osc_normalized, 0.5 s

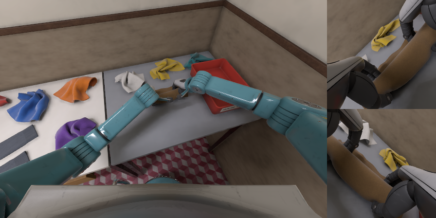R 580 -77 14, 1 7 -100, 92 39 3, 23, tips 16 32 122, 21 69 124, 4 71 124. L 537 56 15, 4 -5 -100, -98 -20 -3, 23, tips 16 -30 123, 21 -67 125, 4 -68 124. Base. Head 0 57. Camera 143 0 554, 54 0 -84, 0 -100 0

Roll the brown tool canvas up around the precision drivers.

[0.000, 0.000, 0.000, 0.000, 0.000, 0.000, 0.96, 0.002, 0.020, -0.005, -0.004, -0.029, 0.000, 0.001, -0.026, 0.002, 0.000, 0.000, 0.000, 0.000, 0.000, 0.000, 0.98, -0.002, -0.028, -0.004, -0.005, 0.025, -0.001, 0.001, 0.015, 0.002, 0.000, 0.000, 0.000, 0.000, 0.000]
